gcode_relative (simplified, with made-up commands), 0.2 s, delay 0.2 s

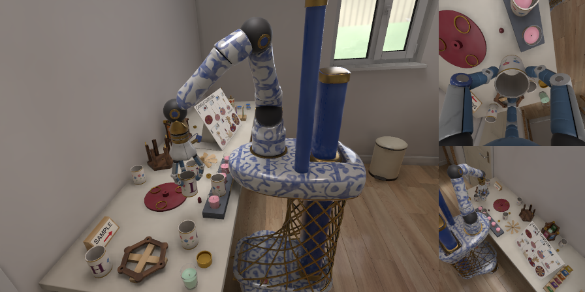R 343 259 1007, -1 0 -100, -60 80 1, 53, tips 0 -34 146, 30 17 146, -29 17 147. Base. Camera 60 932 1491, 20 -87 -46, -98 -18 -8

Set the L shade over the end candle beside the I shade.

G91 G1 X-23.6 Y-11.7 Z-1.6 A-0.1 B-0.3 C9.2 S37.9
